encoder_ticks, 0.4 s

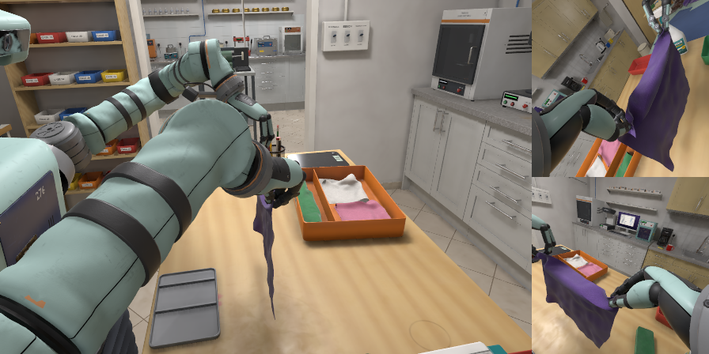R joints 91 76 -56 113 -102 63 -133, 493 -111 1211, -6 57 -82, 98 18 5, 0, tips 14 36 106, 18 46 106, 4 42 107. L joints 101 69 -60 109 114 -86 63, 493 120 1206, 5 -3 -100, -86 50 -6, 0, tips 13 -35 103, 17 -46 104, 4 -44 105. Torso joints 262. Base. Camera 430 -553 1448, 11 90 -41, 99 -13 -3
3085,2917,1408,3328,889,2764,539,0,14,36,106,18,46,106,4,42,107,3195,2828,1367,3289,3346,1068,2767,0,13,-35,103,17,-46,104,4,-44,105,262,0,0,2048

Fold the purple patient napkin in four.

3097,2903,1402,3327,875,2773,551,0,14,53,99,17,35,102,4,35,104,3186,2842,1372,3292,3350,1073,2755,0,14,-42,100,17,-42,103,4,-42,104,262,0,29,2048
